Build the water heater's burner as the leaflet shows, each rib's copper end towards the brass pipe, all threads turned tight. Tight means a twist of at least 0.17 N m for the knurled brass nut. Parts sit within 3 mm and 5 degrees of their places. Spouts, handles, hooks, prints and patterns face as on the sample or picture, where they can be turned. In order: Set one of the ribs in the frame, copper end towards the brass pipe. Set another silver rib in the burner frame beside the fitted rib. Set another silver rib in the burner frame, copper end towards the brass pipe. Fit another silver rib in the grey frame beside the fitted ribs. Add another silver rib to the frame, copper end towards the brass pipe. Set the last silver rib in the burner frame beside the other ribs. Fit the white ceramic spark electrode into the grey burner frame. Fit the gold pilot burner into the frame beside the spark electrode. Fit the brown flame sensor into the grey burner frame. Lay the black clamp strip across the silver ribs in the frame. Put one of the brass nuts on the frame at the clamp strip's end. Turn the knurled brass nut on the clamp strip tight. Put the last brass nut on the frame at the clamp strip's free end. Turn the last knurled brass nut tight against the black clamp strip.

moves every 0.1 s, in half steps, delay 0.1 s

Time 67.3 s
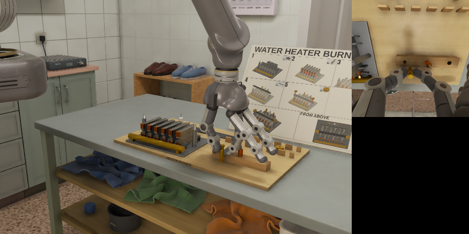C516 R529580466500600501578501437010t500482676i530624657m500516679r470625656e474432446

R498498501t500504498i500493506m500493497r500493506
R500484500t500505498i500492506r500492506
R500466500i500492506m500493498r500492506
R498440504500498500500i500492506r500492506
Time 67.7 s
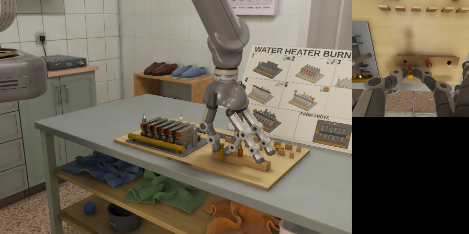C516 R529578467500600501578501437008t500483676i530616664m500515678r470617663e472429446

R491420513500494500500i500492505r500492505
R479420535500486500500i500492505m500492497r500493505
R464436559498480501500t500506498i500492505m500491496r500493504
R449460584498472501500t500507498i500492505m500489496r500492504e466474521
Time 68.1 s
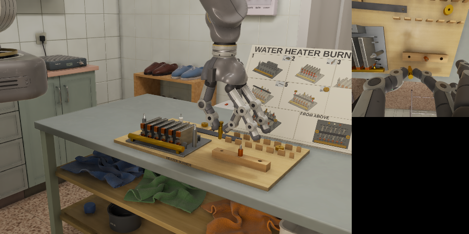C516 R525560474500600501584500445008t500483676i530605671m500514678r470607671e462419447

R440480600500466500500t500508497i500492504m500488495r500494503
R438492604500464500500t500509497m500487495r500494503
R437498606499462503500t500506498i500496502m500491497r500493503
R436502605499462503500t500504499i500499500m500493498r500497502
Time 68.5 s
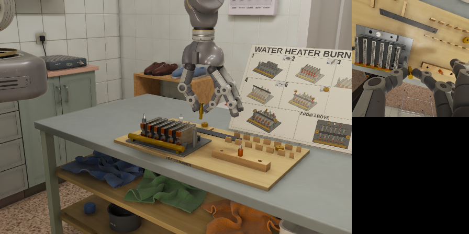C516 R513557494500600500594500467007t500483676i530598675m500514678r470600674e457417455

R438506604500464500500i500502499r500501499
R441512597500470500500i500503498m500492497r500504498
R449518584501478502500i500504498m500493497
R468524554503488501500r500503499
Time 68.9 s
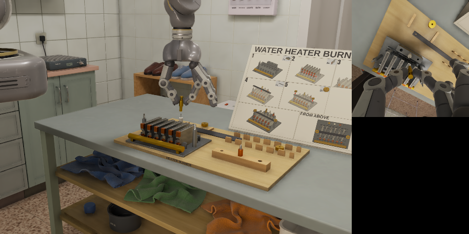C516 R499559517500600500600500492008t500483676i530599674m500515678r470599674e455420466

R484524524502494499500i500502499r500502499
R494514509t500506498m500492497
Rt500505498m500493497
hold
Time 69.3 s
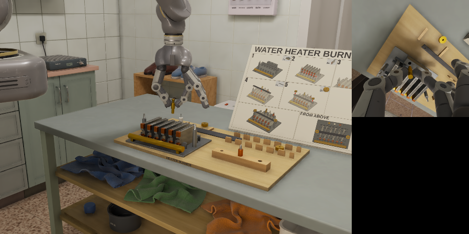C516 R496563522500600500600500497008t500483676i530601673m500515678r470601673e456421469

R501500497
Ri500501500r500501500
hold
R500508500
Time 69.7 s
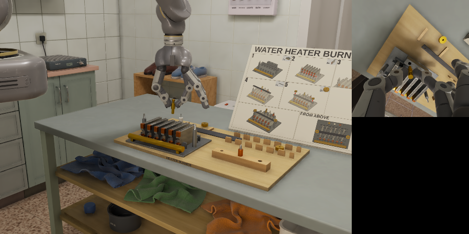C516 R496563522500600500600500496008t500483676i530603673m500515678r470603673e456421469

R499520498498500501500e513514506
R500532500e518520510
R500536500497498499500e516520514
R497534499e514518515
